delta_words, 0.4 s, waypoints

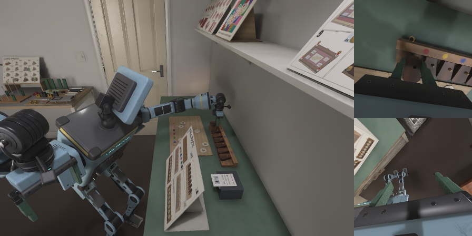R -318 408 292, 0 100 0, -47 0 -88, 110. L 309 724 1155, -2 100 1, 4 1 -100, 39. Base. Camera 793, 0 51 86, 100 0 0

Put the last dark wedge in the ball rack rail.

L right 1 down 10 away 1 tipright 1 close 10 B500500500
